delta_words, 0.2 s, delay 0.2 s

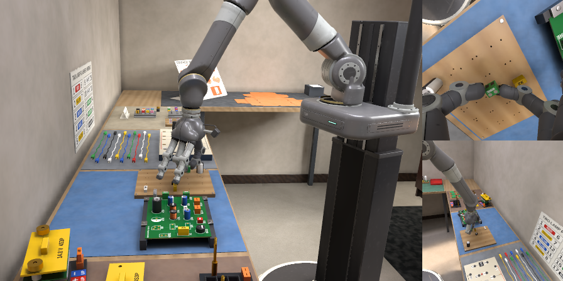R -60 465 1214, -3 100 -5, -49 -5 -87, 20, tips 0 -23 157, 30 113 166, 0 20 160, -30 112 167. Base. Camera 518, 1 29 96, 100 -3 0

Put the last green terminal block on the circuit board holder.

R left 9 up 26 near 84 cw 21 close 4t500502499i500498501m500498499r500499501 B500500500
